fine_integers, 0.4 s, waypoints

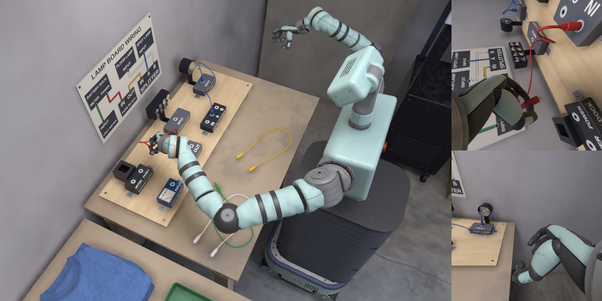R 470 -401 1082, 23 52 -82, 91 -41 0, 24, tips 13 14 90, 13 65 92, 5 36 62. L 697 283 1024, 62 36 -69, -51 86 -1, 2, tips 15 -27 91, 16 -46 92, 5 -38 53. Base. Camera 93 855 2120, 26 -51 -82, -89 -45 0
46978,-40095,108237,-22865,-14827,-7088,2375,1307,1411,9045,1335,6466,9162,482,3627,6209,69733,28274,102447,-6224,22663,2551,245,1468,-2700,9074,1556,-4634,9221,550,-3777,5274,0,0,0

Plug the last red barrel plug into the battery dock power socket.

46987,-40053,108244,-22874,-14831,-7079,2400,1275,1398,9090,1289,6486,9147,480,3688,6139,72614,33384,97925,-5571,21458,2735,0,1966,-5599,6768,2364,-2036,6321,553,-3774,5241,1,1,2
